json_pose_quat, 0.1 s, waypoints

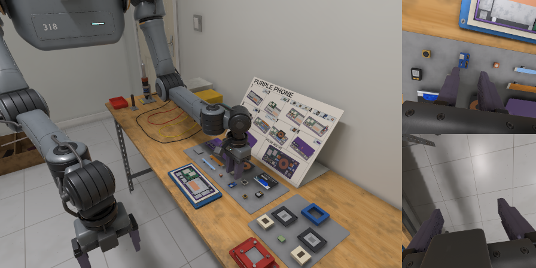R 599 -103 99, 0 0 -100, 0 -100 0, 94. L 480 338 54, 0 -1 -100, -100 -3 0, 32. Base. Camera 973 -103 603, -73 45 -52, 53 85 -1
{"right": {"position": [0.599, -0.103, 0.099], "rotation": [0.000, 1.000, 0.000, 0.000], "gripper": 0.094}, "left": {"position": [0.480, 0.338, 0.054], "rotation": [0.004, 0.716, -0.698, 0.000], "gripper": 0.032}, "base": [0.000, 0.000, 0.000]}

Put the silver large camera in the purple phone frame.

{"right": {"position": [0.598, -0.103, 0.100]}, "left": {"position": [0.502, 0.360, 0.045], "rotation": [-0.001, 0.712, -0.702, 0.000]}}
